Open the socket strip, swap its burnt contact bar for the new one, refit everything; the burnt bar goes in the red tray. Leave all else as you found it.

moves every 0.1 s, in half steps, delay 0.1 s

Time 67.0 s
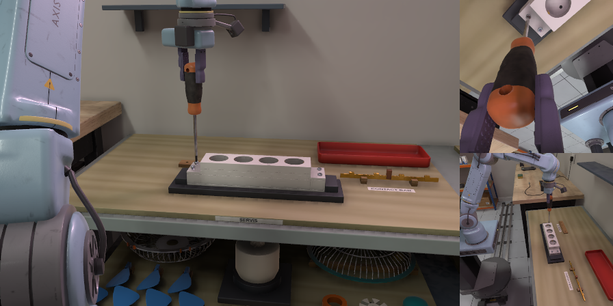C519 R489535459499600501585501447031e455472386

R508504514500392500500
R505504515500392500500
R502504515500390500500
R500504516500388500500
R498504515500390500500
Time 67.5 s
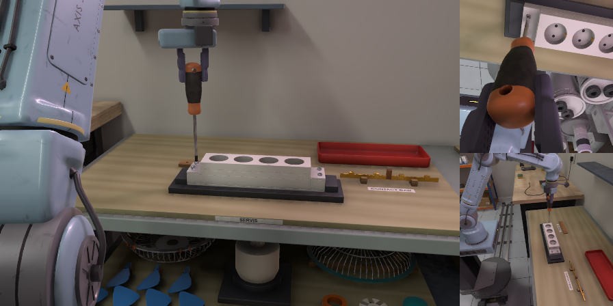C519 R489535463499600500590501544031e463472387

R494504515500392500500
R492504514500390500500
R489504510502390501500
R488504509502388501500
R485504505502384501500
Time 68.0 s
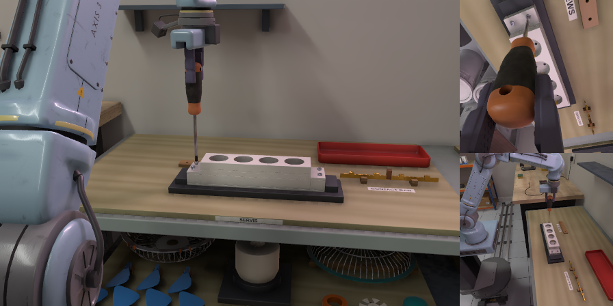C519 R487535465499600499519501598031e467473388

R485504502502384501500
R485504498502386501500
R486504496502386501500
R487504495502386501500
R489504491502388501500
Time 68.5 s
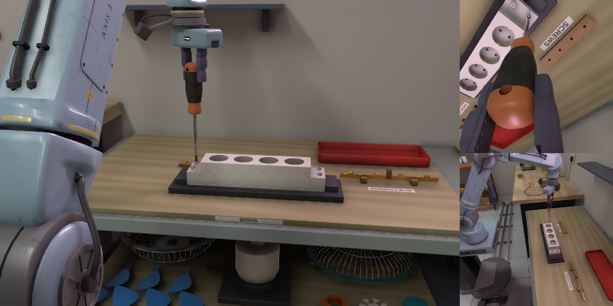C519 R483535464500600499417501556031e472472386

R493504489502390501500
R495502488501392503500
R498502487501388503500
R499504486502390501500
R502504485502390501500
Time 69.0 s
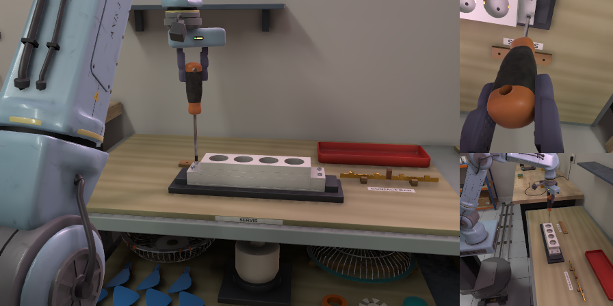C519 R482535461501600500409501458031e476470381

R507504488501392503500
R508502491501394503500
R510504492501396503500
R511504493502396501500
R514502496501394503500e534506494
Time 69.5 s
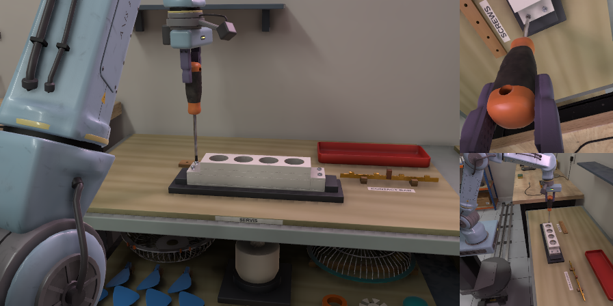C519 R484535458501600501485501401031e481469377

R514502499499394502500e536510498
R515502502499396502500
R514504504501400503500
R513502505501406503500
R507496504500440500500
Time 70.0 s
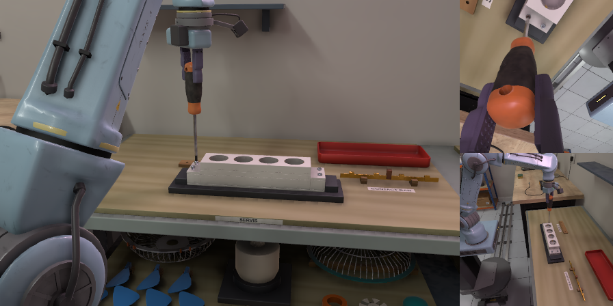C519 R488535458499600501570501429031e489472377

R501488503500484500500
R495488497500540500500
R490494494500582500500
R486498496500596500500
R487500499500600500500
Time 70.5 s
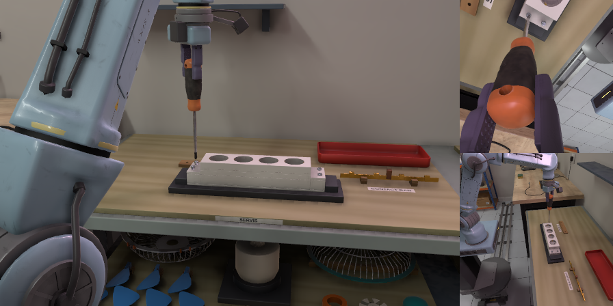C519 R486533458500600501536501407031e485470377

R487500502501600498500
R486498504499602497500
R485500505498602499500
R489502507500602500500
R489500510500602500500
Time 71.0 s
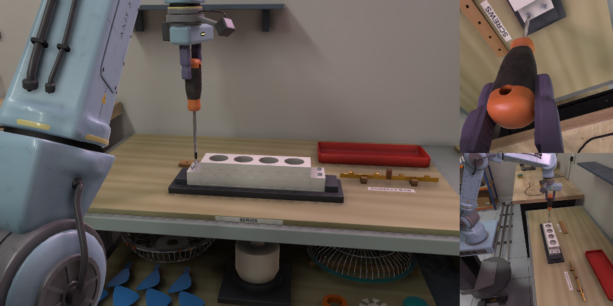C519 R483533459501600501445501417031e479470378

R493498512500602500500
R496500514500602500500
R499500513498604499500
R500500516498604499500
R502500515501608498500e491508515
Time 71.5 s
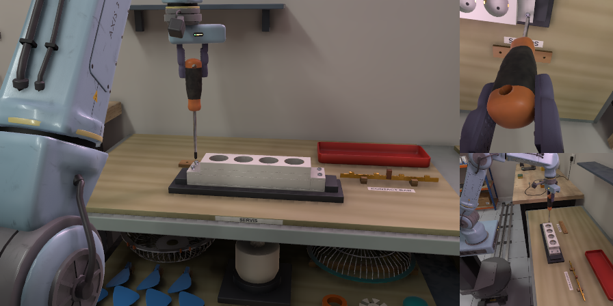C519 R482533463500600499400500500031e474471383

R506500513501606498500
R510500511500608500500
R510502511500610500500
R512500507500612500500
R514500504500612500500
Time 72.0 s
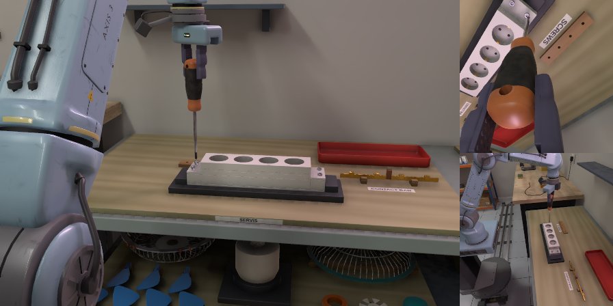C519 R484533466500600500449500586031e470473386

R516500500500612500500
R515498498500612500500
R514500496500608500500
R511500493498606499500
R512500488498606499500
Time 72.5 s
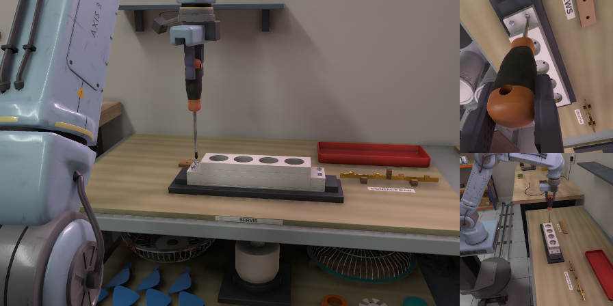C519 R488533465499600500549501587031e466473388

R510500487500608500500
R505500487502608501500
R502500485500608500500
R500498484501608498500
R498498485501608498500
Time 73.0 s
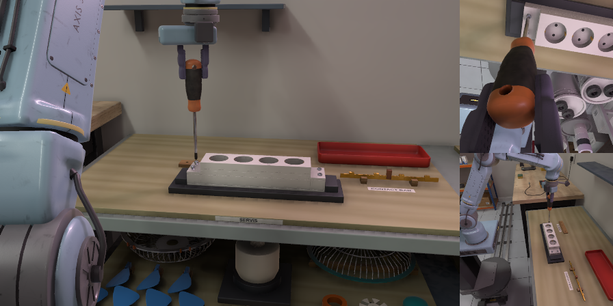C519 R490533462499600500599501514031e461472387

R494498487500608500500e476494493
R491500488500604500500e477496496
R493506491500572500500e482500499
R498512496
R502510501500504500500
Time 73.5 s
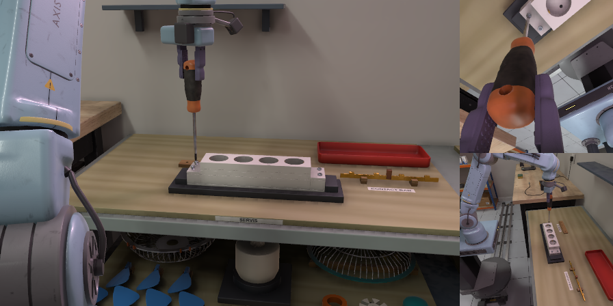C519 R488535459499600501577501437031e455472385

R500504500500500500500
hold
hold
R504504505500456500500
R507504511500410500500
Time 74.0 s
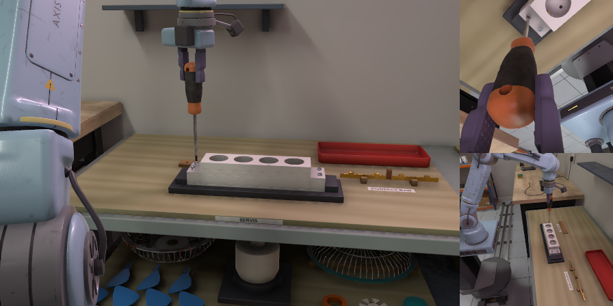C519 R489535459499600501584501446031e456472385

R508504514499394502500
R505504515500394500500
R501504514500394500500
R500504516500392500500
R498504515500390500500
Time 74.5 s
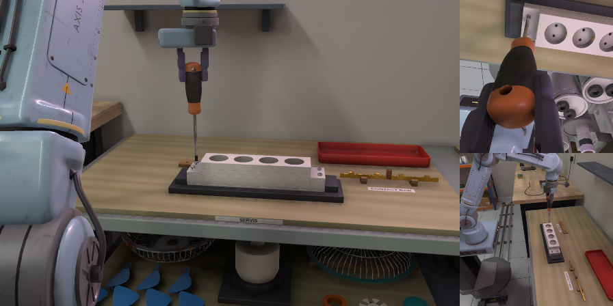C519 R489535463499600500591501541031e463473387

R494504515500388500500
R493496512500404500500
R496478507500448500500
R512460500502490501500
R542454492502520501500
